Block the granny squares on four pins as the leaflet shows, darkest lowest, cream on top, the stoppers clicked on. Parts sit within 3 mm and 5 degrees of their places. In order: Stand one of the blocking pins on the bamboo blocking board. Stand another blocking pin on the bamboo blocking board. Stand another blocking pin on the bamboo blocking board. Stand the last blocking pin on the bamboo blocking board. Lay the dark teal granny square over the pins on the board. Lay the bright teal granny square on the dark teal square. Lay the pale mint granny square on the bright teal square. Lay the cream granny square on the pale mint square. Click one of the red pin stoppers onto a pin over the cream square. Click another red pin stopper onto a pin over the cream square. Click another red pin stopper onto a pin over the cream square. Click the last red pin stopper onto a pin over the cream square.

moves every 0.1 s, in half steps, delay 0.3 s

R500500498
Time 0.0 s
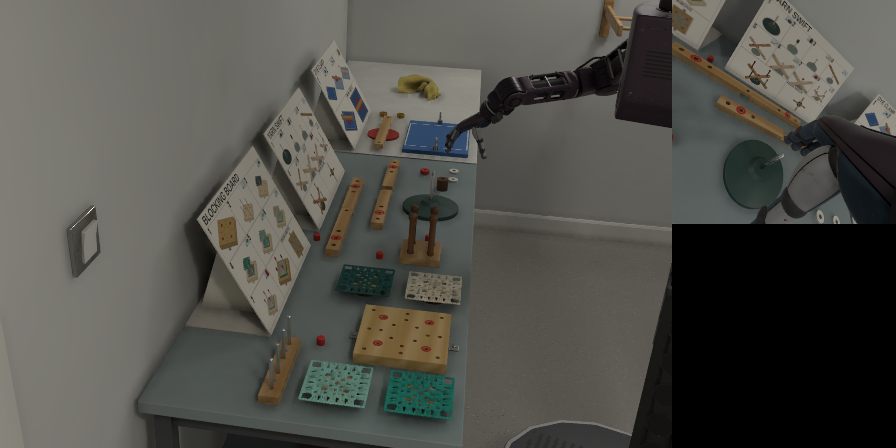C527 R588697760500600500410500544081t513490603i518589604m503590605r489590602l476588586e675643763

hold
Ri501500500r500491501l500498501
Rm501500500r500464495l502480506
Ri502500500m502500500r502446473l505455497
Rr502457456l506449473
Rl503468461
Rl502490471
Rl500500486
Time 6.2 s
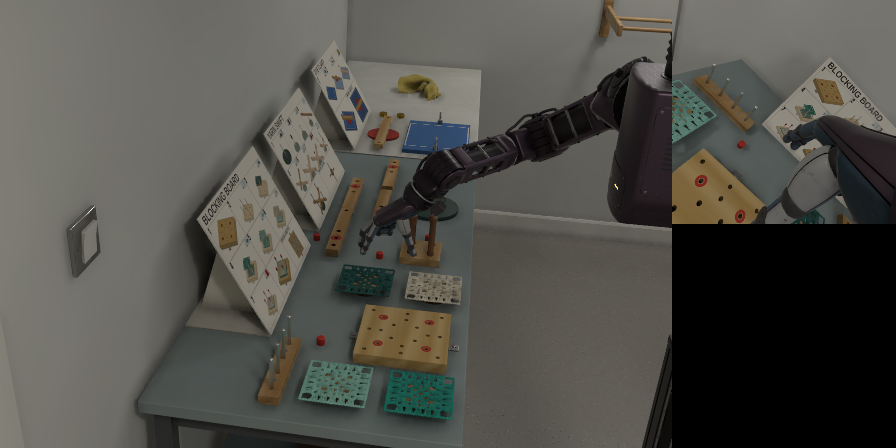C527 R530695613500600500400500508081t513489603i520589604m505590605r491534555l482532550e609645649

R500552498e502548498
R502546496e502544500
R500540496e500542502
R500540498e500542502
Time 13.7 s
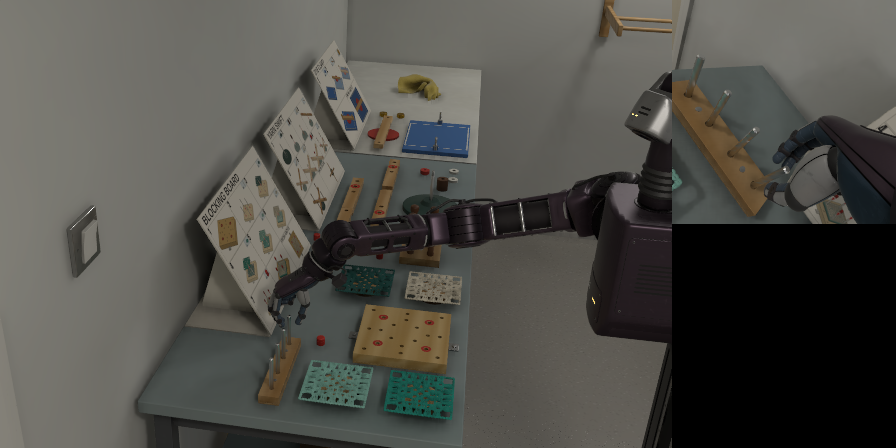C527 R481729599499600500401499490020t512523605i520556606m505556605r492534556l482533550e569684621

Rt500505500i500493500m500495500
Rt500505500i500493499m500495500
R502496498t500504500m500495500
R502482498t501505498m500498499r500500499
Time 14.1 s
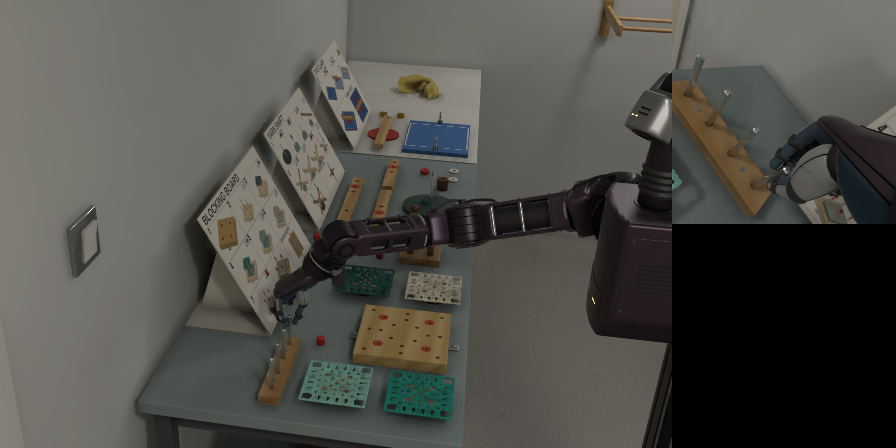C527 R481729599499600500401499490006t512530605i520548606m505550605r492534556l482533550e569684621

R502466498t501506497r500500498l500501499
R502448498r500500497l500500498
R512442501t500505498m500497498
R539442514t500504499r500500498l500500498
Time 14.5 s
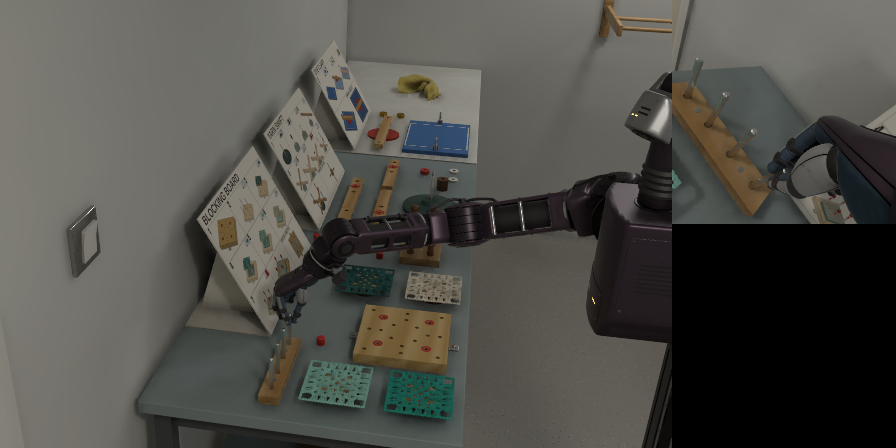C527 R481727599499600500401499490000t513532605i520543606m506547606r492534555l482533550e569683622

R569452531
R592472542
R602490547r500501499l500501499
R606500547
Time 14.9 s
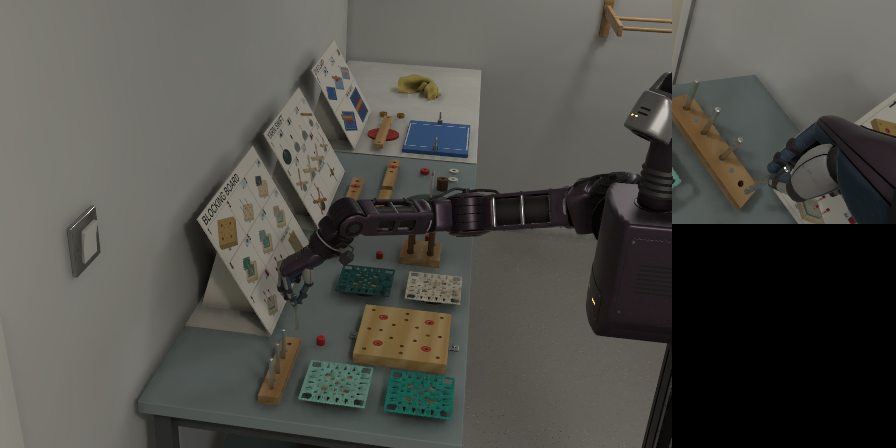C527 R486716601498600501401498490000t513533604i520543606m506547605r492534552l482533547e571680627

R606502547
R608504547
R606504547
R598510543
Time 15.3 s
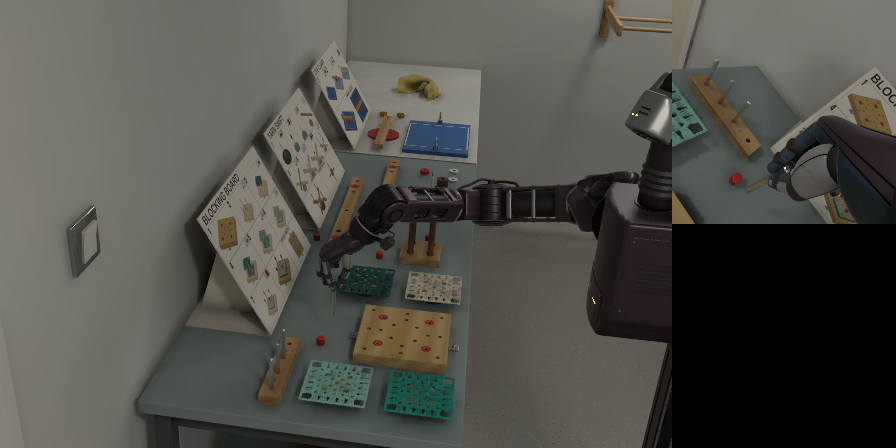C527 R503713610498600501401498490000t513533604i520543606m506547605r492534551l482534546e586682644

R588516538
R565524527
R535526514498500496500
R514520505
